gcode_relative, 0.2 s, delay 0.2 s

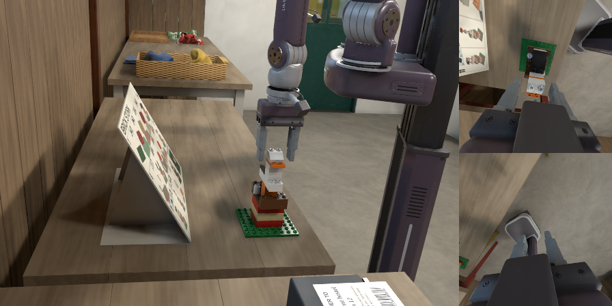R 285 -361 323, 1 0 -100, -33 -94 0, 37. L 230 386 187, 0 -1 -100, -92 -39 0, 60. Base. Camera 142 1306 525, 19 -92 -35, -97 -23 7

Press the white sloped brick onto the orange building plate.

T2 G91 G1 X0.1 Y1.5 Z17.1 A0.8 B0.6 C0.0 S59.7
